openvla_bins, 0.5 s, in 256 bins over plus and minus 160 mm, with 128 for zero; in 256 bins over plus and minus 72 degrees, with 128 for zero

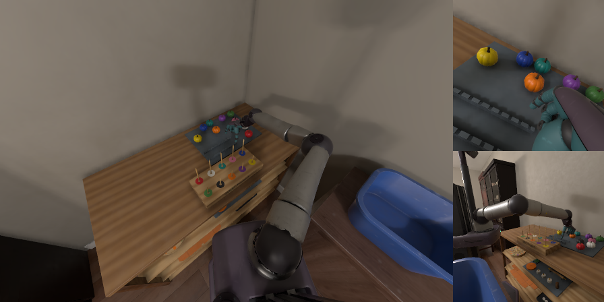R 29 -96 972, -20 74 64, -63 -60 50, 60, tips 15 -4 125, 15 98 125, 6 44 74, -10 40 66, -21 39 59. Base. Head -8 50. Camera 759, 0 -64 -77

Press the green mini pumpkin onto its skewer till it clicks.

129 147 150 128 128 128 157 128 128 128 128 128 128 128 128 128 128 128 128 128 128 128 128 128 128 128 128
